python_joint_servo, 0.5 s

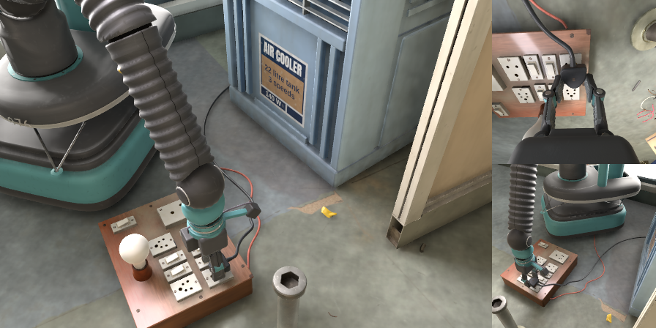R joints -59 62 88 0 30 104, 376 524 123, 0 0 -100, 71 70 0, 37. Torso joints 47. Camera 847 764 909, -68 -23 -70, -29 96 -4
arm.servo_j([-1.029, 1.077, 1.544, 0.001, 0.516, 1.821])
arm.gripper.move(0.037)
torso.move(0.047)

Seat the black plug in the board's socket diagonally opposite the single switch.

arm.servo_j([-1.026, 1.079, 1.560, 0.001, 0.499, 1.846])
arm.gripper.move(0.000)
